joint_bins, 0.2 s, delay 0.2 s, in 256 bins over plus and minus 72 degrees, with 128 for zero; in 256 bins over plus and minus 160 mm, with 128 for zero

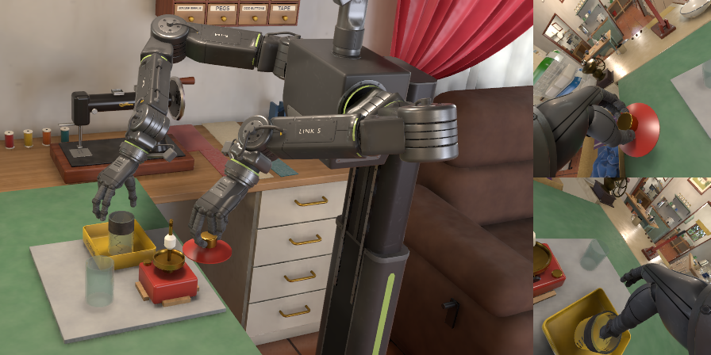R joints 96 31 -117 103 51 -44 68, 545 -51 1005, 0 0 -100, 90 44 0, 78, tips 13 -6 104, 20 85 105, 5 84 105, -8 34 55, -18 33 50. L joints 142 66 -147 130 61 -66 87, 466 301 1124, 0 1 -100, -94 -34 0, 24, tips 12 -20 105, 21 -58 105, 5 -57 105, -9 -36 47, -18 -35 43. Torso joints 829. Base. Camera 906 1367 1793, -41 -81 -42, -91 40 11

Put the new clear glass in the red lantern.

125 113 130 109 132 125 130 245 128 128 128 128 128 128 128 128 128 128 128 128 128 128 128 128 128 128 128 128 128 128 31 128 129 128 128 128 128 128 128 128 128 128 128 128 128 128 128 128 128 128
